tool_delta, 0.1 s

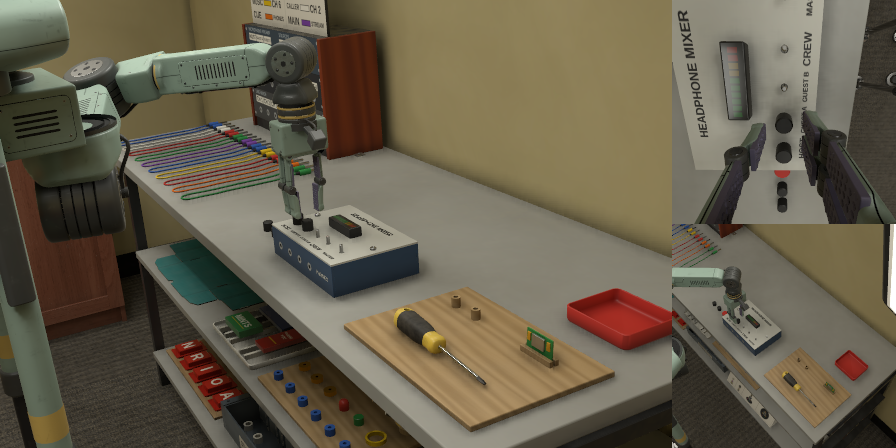R -91 465 1402, 0 100 0, -89 0 -45, 36. Base. Camera 576, -3 34 94, 100 8 0

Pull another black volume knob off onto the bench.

R499500503500500500500
